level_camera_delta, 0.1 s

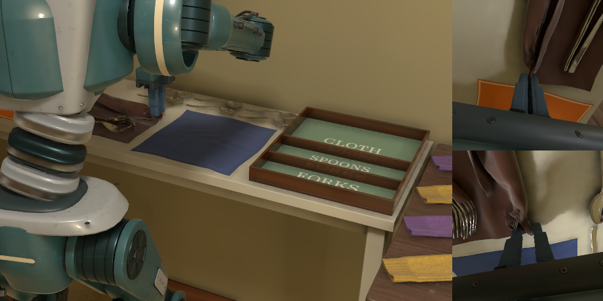R -161 692 1536, 1 100 0, 42 0 91, 18. L -365 662 1617, 0 100 0, -43 0 -90, 3. Base. Camera 719, 0 46 89, 100 -1 0

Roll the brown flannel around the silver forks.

R500500500500500500511 L500500500500500500502 B500500500
